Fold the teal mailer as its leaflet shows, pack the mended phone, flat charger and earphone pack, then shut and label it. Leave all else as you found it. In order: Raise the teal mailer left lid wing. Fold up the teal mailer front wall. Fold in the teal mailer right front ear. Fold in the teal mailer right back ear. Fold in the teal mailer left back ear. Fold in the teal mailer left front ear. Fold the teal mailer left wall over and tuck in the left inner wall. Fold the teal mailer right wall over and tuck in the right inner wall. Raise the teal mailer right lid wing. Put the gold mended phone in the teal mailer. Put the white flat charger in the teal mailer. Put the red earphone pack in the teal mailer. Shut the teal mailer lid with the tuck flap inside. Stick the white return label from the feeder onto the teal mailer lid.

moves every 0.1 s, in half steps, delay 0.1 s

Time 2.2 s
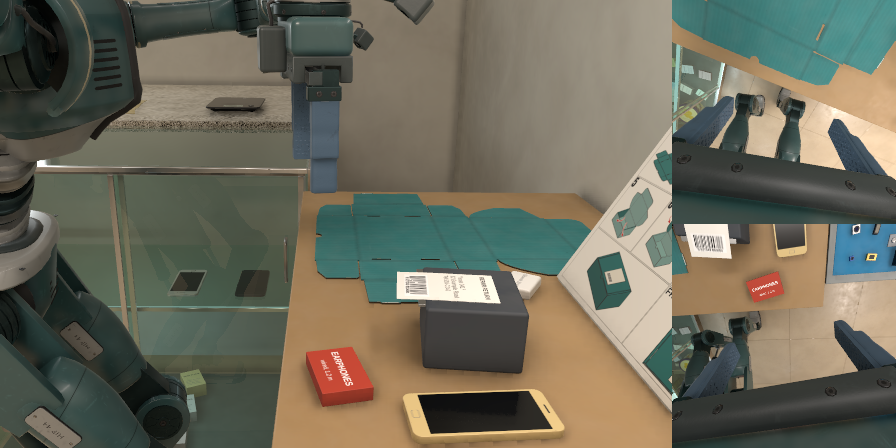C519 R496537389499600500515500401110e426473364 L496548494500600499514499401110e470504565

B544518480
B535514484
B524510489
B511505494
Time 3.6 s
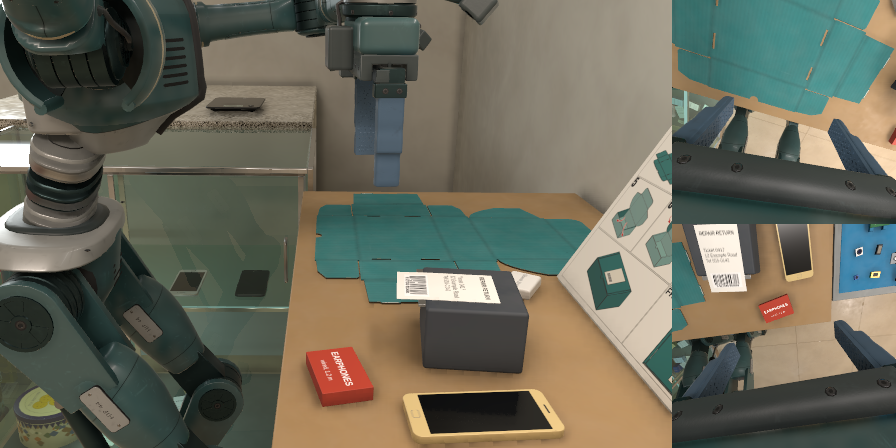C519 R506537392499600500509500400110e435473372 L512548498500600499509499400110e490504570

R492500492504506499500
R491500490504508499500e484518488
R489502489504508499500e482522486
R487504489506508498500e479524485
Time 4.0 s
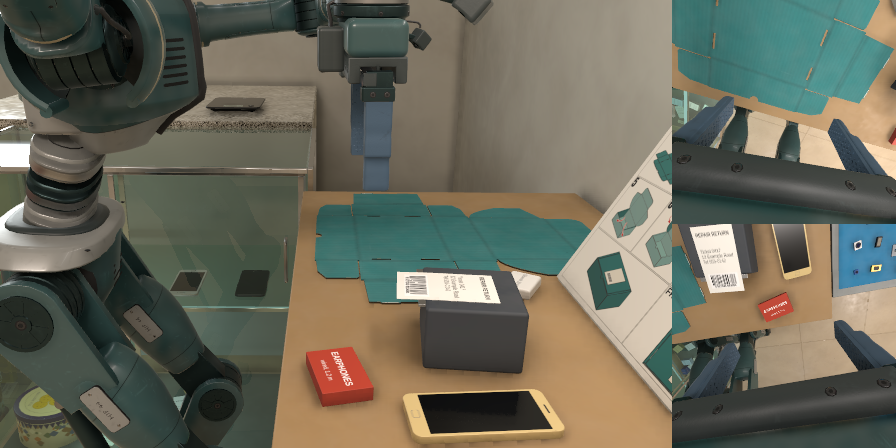C519 R504537390501600503503503400110e431476369 L512548498500600499509499400110e490504570

R485504492506510498500e477528484
R485506492508512498500e477534484
R486510494508510498500e479538483
R487510499510508497500e483540484
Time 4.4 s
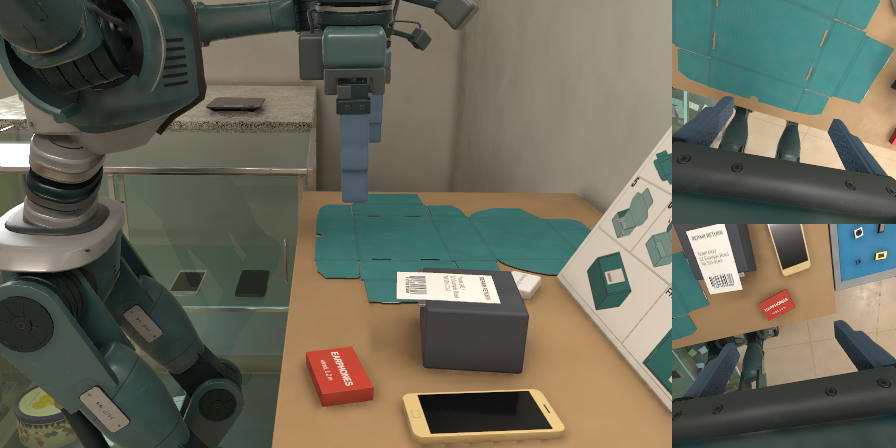C519 R501538389503600508497508400110e428482366 L512549498500600499509499400110e490504570

R489512505510508499500e487544485
R492514508510508499500e494550485
R497514513510506499500e498550486
R499512519508504500500e507552488
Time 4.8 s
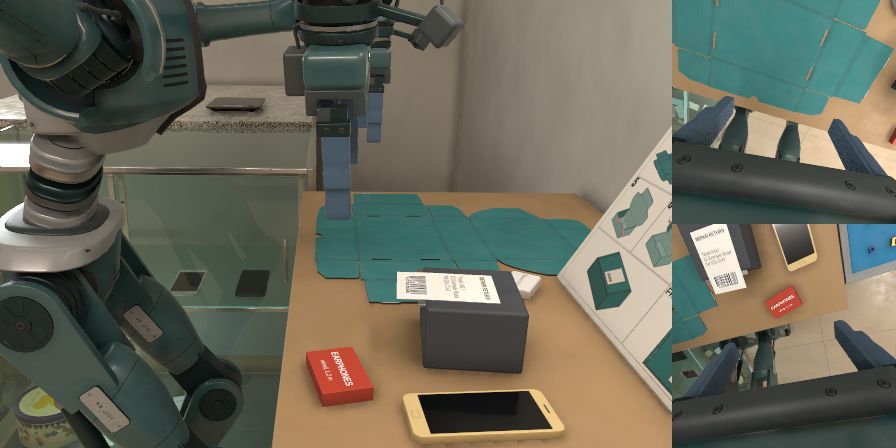C519 R499541390505599516491516402110e424491363 L512548498500600499509499400110e490504570

R503510526508502500500e514550490
R507508531508500500500e519544493
R509506533506498500500e528546494
R512502536504496499500e530540496
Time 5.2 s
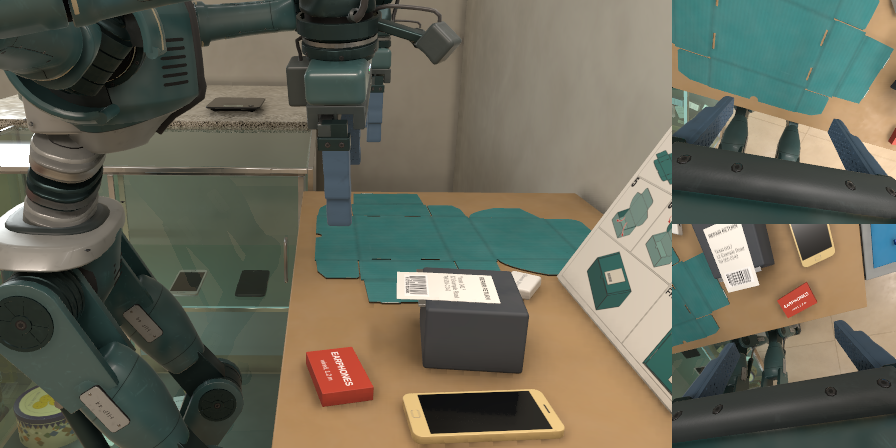C519 R500543396505597522490522403110e427502361 L512548498500600499509499400110e490504570

R513498538501494498500e534532497
R513494540499492498500e538526502
R515490539497492497500
R516486537495494497500
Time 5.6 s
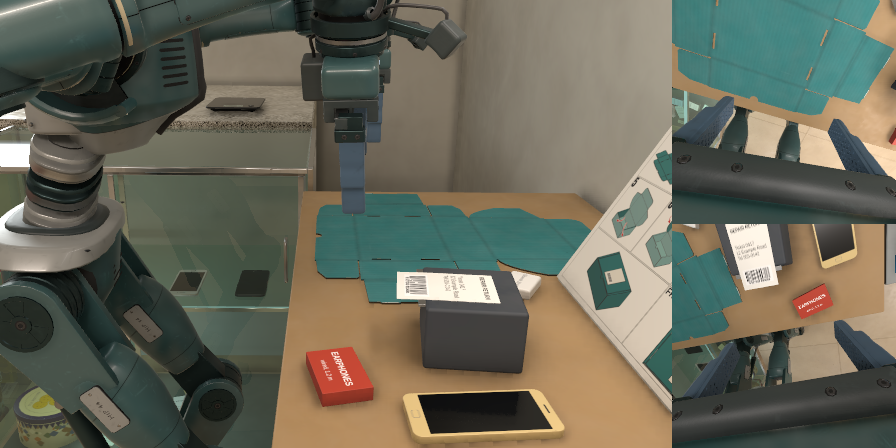C519 R503542405505597522496522403110e434510360 L512548498500600499509499400110e490504570

R516482535495494495500e541506507 Le498500501
R513482534492492494500e538494508 Le498500501
R512480530490492494500e536490509 Le498500501
R511478526488494495500e534492511
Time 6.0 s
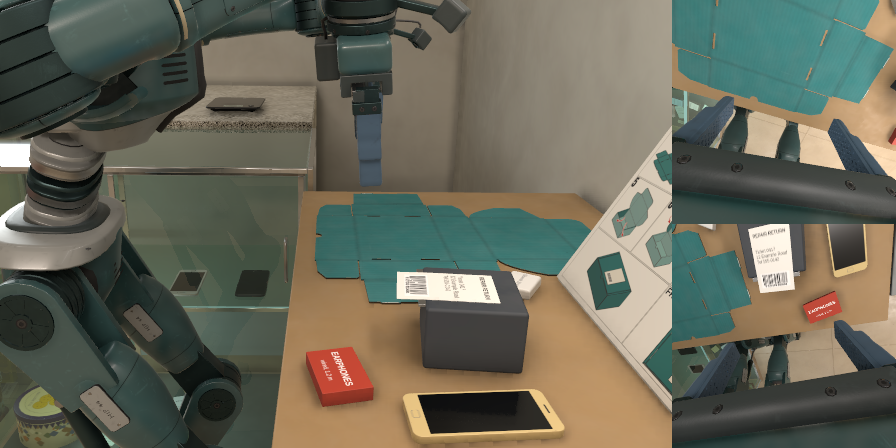C519 R507538413508598516503516401110e446511363 L512549498500600499509499400110e490504570

R510476522490496494500e530488510
R508478521490496494500e528484511
R507480517490498494500e524482510
R506482513490498494500e519486507
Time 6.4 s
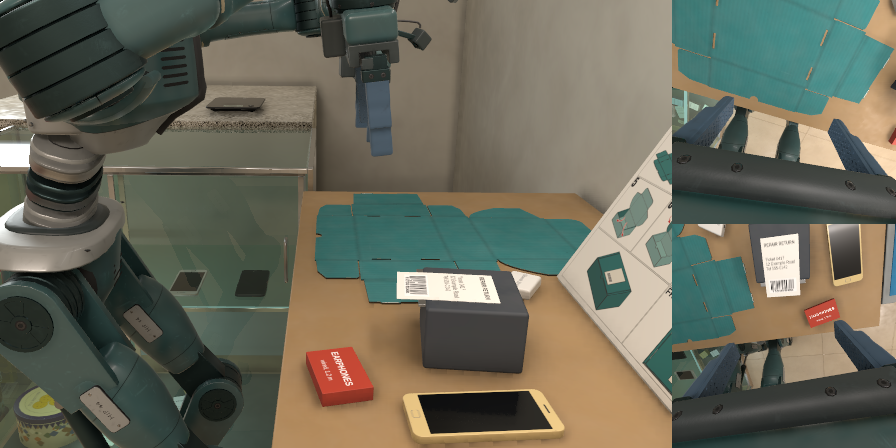C519 R509533418512599508506507400110e452507365 L512548498500600499509499400110e490504570

R505482509490498494500e514484506
R504486507493498496500e512484507
R504490505495500497500
R503492503498500499500
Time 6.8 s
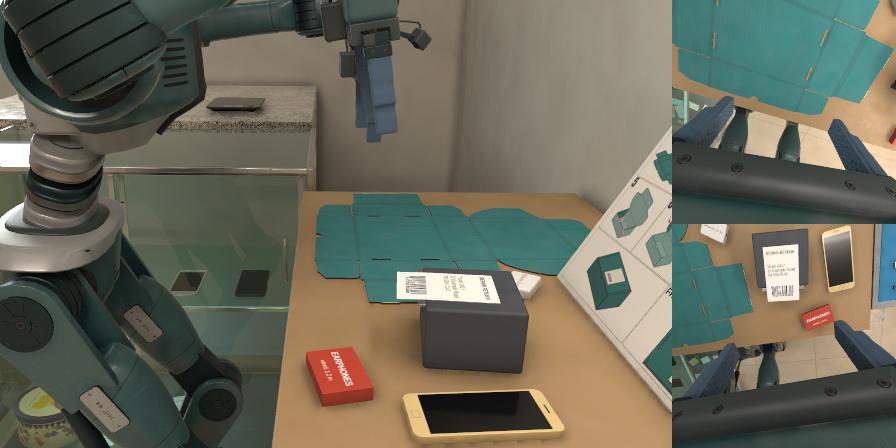C519 R510530419515599502507501400110e454505366 L512548498500600499509499400110e490504570

R501494502498500499500
R501498502
hold
hold
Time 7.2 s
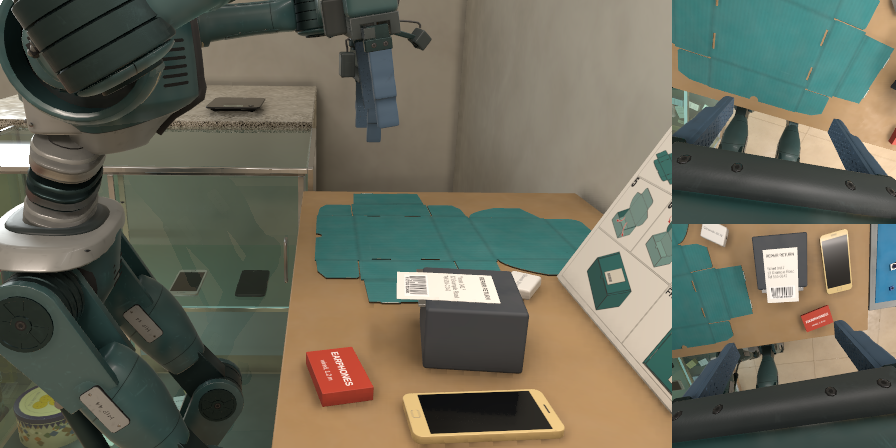C519 R510529420516599501507499400110e456504366 L512548498500600499509499400110e490504570

R500504506 L505502505499500498460
R504522536500500494500 L532514526500502492460
R509542570501502487500 L562528551502502485460
R511550586500502485500 L576532564502502483460
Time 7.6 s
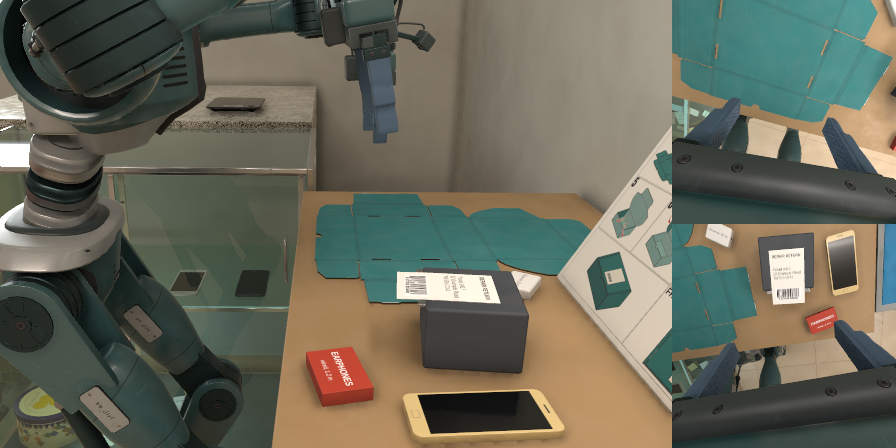C519 R510532425519598501506499400110e457504367 L517551502505600499508499400091e490505572

R511550586502502485500 L576532564502504483460
R511552586502502485500e552498529 L573532563503504481460
R511552586502502485500 L575532562503502481460
R511550586500502485500 L576532564501502481460e486510533
